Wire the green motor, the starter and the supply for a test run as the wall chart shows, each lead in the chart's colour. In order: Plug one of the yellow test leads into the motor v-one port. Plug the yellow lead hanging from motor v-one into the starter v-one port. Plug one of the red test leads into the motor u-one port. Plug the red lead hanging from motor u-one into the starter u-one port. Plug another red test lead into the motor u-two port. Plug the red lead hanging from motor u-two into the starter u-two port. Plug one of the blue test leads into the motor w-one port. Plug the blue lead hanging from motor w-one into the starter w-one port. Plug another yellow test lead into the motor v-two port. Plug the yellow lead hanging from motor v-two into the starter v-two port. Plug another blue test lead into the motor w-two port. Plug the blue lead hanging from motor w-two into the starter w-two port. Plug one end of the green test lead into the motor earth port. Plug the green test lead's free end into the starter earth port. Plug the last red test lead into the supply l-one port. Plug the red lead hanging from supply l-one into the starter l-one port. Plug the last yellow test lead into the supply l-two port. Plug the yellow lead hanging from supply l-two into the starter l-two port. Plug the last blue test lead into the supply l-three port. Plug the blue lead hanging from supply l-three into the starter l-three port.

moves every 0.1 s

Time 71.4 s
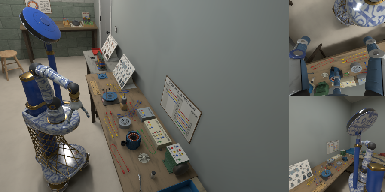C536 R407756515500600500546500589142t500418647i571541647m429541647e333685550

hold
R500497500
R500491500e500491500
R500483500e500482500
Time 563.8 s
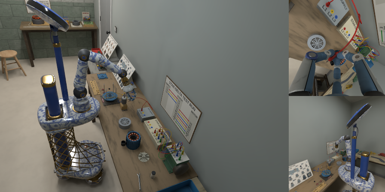C536 R508758579543588481553458427004t500485644i504506642m493505641e409665584

R521520468500499480500
R522523479505498482500
R523524488509497483500
R523524493512496484500
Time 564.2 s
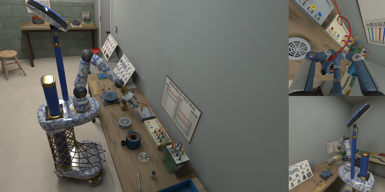C536 R518767569565575486543449425004t500485644i504506642m493505641e415667586

R524524496514495484500
R524525498515494485500
R524525500516494485500e553524499
R524526501516495484500e558531495
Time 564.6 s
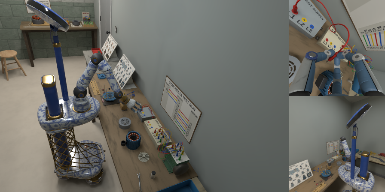C536 R527776568578563503539455420004t500485644i504506642m493505641e434674588

R526527501516495483500e561540493
R529529502517495482500
R532530504517496482500
R535530505516498481500
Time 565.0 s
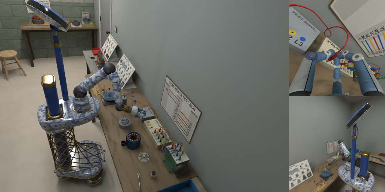C536 R540788570590536523535467412004t500485644i504506642m493505641e458692584

R535531507515499480500
R525530506511500485500
R512527503506501492500
R504517502
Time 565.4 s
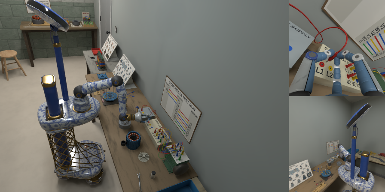C536 R550798572595515527530475408004t500485644i504506642m493505641e473714579

Rt500519490i484487486m517490488
Rt500515493i489490491m511493493
hold
R500501500m512492492
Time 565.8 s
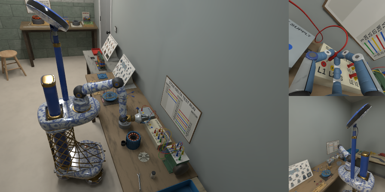C536 R551801572596513527529475408005t500485645i504506642m492505642e473716578

R501505501499500502500i488490491
R502508501499499503500e501503505
R502508501499499503500
R501505501
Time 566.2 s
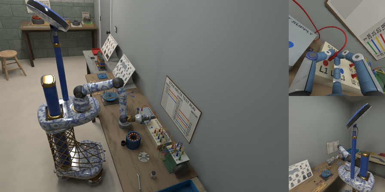C536 R551804573595516527531475408005t500485645i504506642m492505642e474717580

hold
hold
R500500500
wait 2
R500501499
R500502498
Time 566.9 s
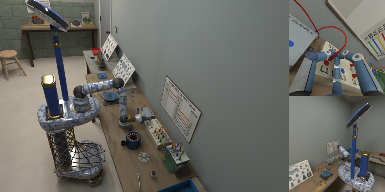C536 R551804573595517527531475408005t500485645i504506642m492505642e474718580

R501502498
R501502499
R501502500
R501502500
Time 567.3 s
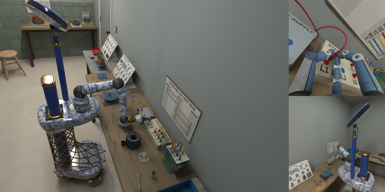C536 R552805572595516527531475408005t500485645i504506642m492505642e474719579

R500503500t500517491i486488489m514491491
Rt500519489i483487486m516490488
R500503499t500522488i481485484m519488486
Rt500523487i479484482m520487485
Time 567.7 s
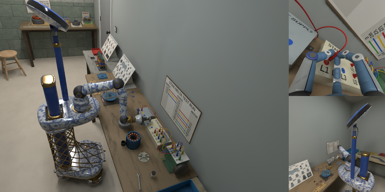C536 R552806572595516527531475408005t500485645i504506642m493505642e475719579

hold
hold
R498504500499500504500t500525485i477483479m522486482
R497505500498500507500t500525484m523486481
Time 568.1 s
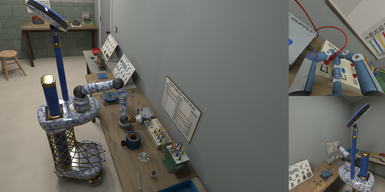C536 R552806572595518527531475408004t500485645i504506643m493505642e474718579

R495506500498500509500i476482478
R495508499498500509500
R496509498498500507500
R497509499
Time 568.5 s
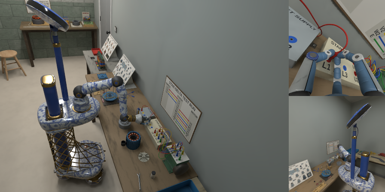C536 R551807572592527527534476409004t500486645i504507643m494506642e473714580

R498509499499501503500
hold
hold
R498508499499500502500
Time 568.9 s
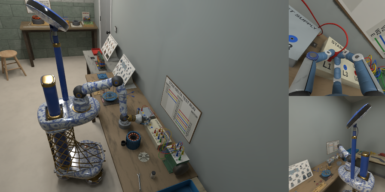C536 R550807572592528526533476409004t500486645i505507643m494506642e473714581

R498508500e499498483
Re496494464
Re494494454
R499506500e492497453
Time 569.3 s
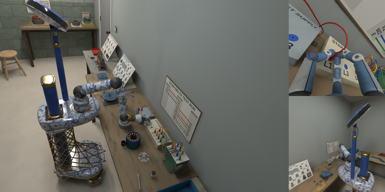C536 R550808572592529525533476409004t500486645i504507643m494506642e471712569

Re490499453
Re488502453
R500503501500498501500e487507453
R500502501t500525485i477483479m522485481e487509457
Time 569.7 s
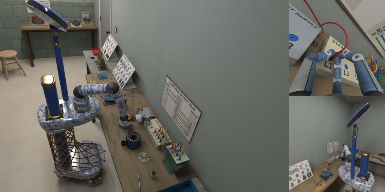C536 R550808572592529525533476409004t500486645i504507642m494506642e466713550

R500499501t500518490i484487487m515489488e490504473
R501495502499499503500t500505497i500496498m501497499e493494492
R502493503495499513500t500496501i512503504m491504504
R502492503492499523500t500494501i514504504m490504504
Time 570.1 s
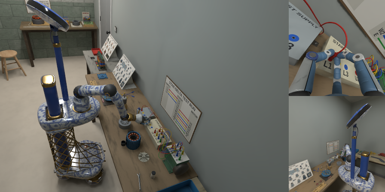C536 R551808572589537526536476410008t500484645i505507643m491507643e462710545

R501493503490499529500i516504505m489505504
R501494502489499531500t500497501i507502502m492503503
R502494501489499531500i502501501m498501501
R503494500489499531500i499500500m501499500
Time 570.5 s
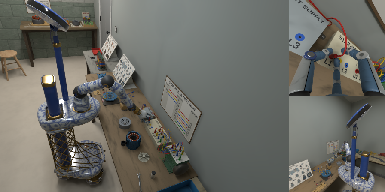C536 R551806573566573519546481413027t500479647i519510647m480511648e457698552

R503494499489499531500t500501500m502499499
R503494500489498531500m502499499
R503495502490498531500
R503496502491499530500
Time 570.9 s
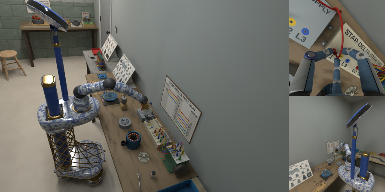C536 R550804572527596508554491416025t500480647i518510647m482510647e463705553

R502498501494499519500
R500500501
R499501500499500502500
hold
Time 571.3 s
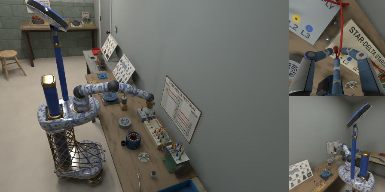C536 R550803573510599503556497417024t500480647i518510647m483510647e469712558

hold
hold
hold
Rt500505500i495497500m504498500
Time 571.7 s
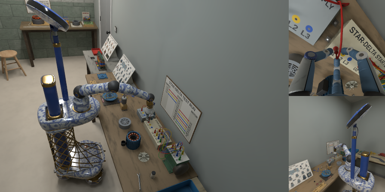C536 R550804573510599503556497417024t500480647i518510647m483510647e469712558

hold
Rt500505500i495497500m504498500
Rt500505500i495497500m505497500
Rt500505500i495497500
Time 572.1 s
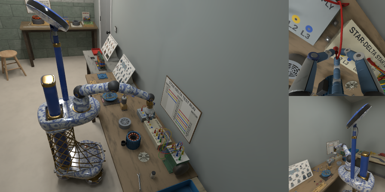C536 R550804573510599503556497417014t500486647i513508647m486508647e469712558

Rt500501499i498499499m501499499
Rt500507497i490494495m509495495
Rt500501500i499499500m502499500
R499499500t500505498i493496496m506497497
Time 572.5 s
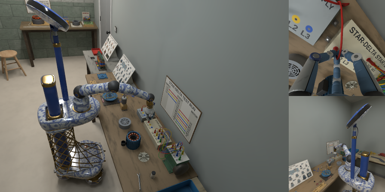C536 R550804573510599503556497417002t500491646i507504646m492505645e469712558

R499497501i495497497
R499499501i494497497
R499503501
R499506501
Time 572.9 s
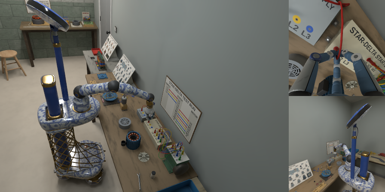C536 R550804573510599503556497417001t500491645i507504645m492504645e469712558

R500509500
R500512500500500500500
R500514500m505497498
R500515500t500505499i493496497m506496498
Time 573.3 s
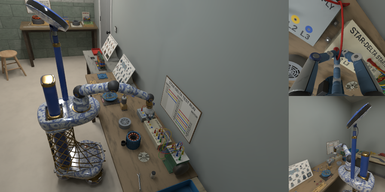C536 R550805573511599503555496417001t500491645i507504645m492505644e469712558

Rt500505498i492495496m507496497
Rt500506498i491494496m508495497
Rt500507497i490494495m509494496
Rt500508496i489493494m510494495
R499515500i488493493m511493494
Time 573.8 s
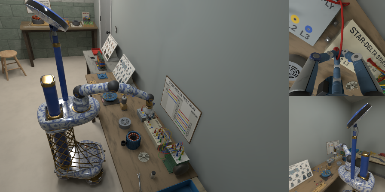C536 R550805573511599503555496417001t500492645i507504645m493505644e469712558

R498516500t500509496i487492493m512493494
R498516499t500510495i486491492m513492493
R500516499t500511495i485491491m514491493
R502516500t500512494i484490490m515491492
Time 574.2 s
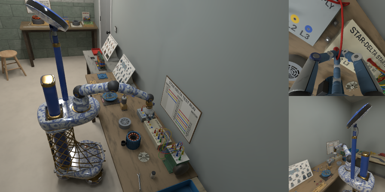C536 R550805573511599503556496417001t500492645i507504645m493505644e469712558

R503516502i483490489m516490491
R502516503t500513493i482489488m517490490
R499516503t500514492i481489487m518489489
hold
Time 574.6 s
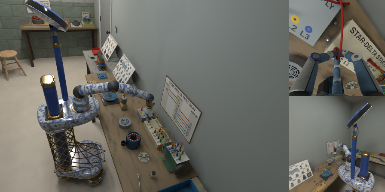C536 R550805573511599503555496417000t500492644i507504644m493505643e469712559

R499515501t500515492i479488486m519488488
R500514500t500516491i479487485m520488487
Ri478487484m521487486
Rt500517490i477486483m522487485
Rt500518489i476486482m523486484
Rt500519489i475485481m523486483
R500511501t500516491i478487484m520487486
R500504501t500504497i491495494m508495495
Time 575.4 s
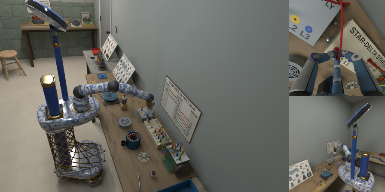C536 R550805573511599503556496417000t500492644i507504644m493505644e469712558

R500493501t500490501i507504500m493503501
R500480500t500485502i513507502m488507503
R497464503499497500500t500484503i515508503m486508503
R493452506498493500500t500492501i509505502m491505502e487477501
